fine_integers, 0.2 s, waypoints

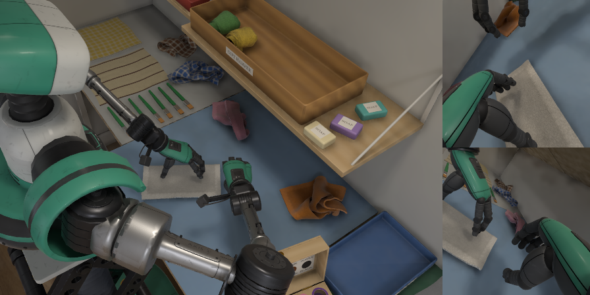R 422 -52 109, 19 36 -91, 43 80 41, 44, tips 15 17 124, 21 76 126, 4 77 126, -13 77 122, -27 79 110. L 341 83 49, 0 -1 -100, -85 53 0, 96, tips 15 12 123, 21 -105 124, 4 -106 125, -12 -107 121, -28 -104 102. Base. Camera -26 -653 1092, 38 55 -75, 83 -56 1
42233,-5209,10929,7239,28925,6200,4414,1471,1738,12439,2115,7640,12564,434,7666,12570,-1297,7696,12200,-2726,7897,10965,34118,8282,4942,15110,-27432,136,9600,1508,1183,12314,2120,-10529,12430,366,-10579,12548,-1234,-10684,12138,-2831,-10414,10238,0,0,0

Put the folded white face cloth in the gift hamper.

42283,-5177,10889,7272,28841,6146,4418,1488,1763,12440,2111,7645,12562,438,7671,12566,-1295,7707,12200,-2731,7912,10964,34163,8156,2849,15140,-27432,119,9550,1517,1089,12306,2115,-10539,12475,368,-10599,12546,-1202,-10679,12145,-2838,-10454,10227,-16,30,3
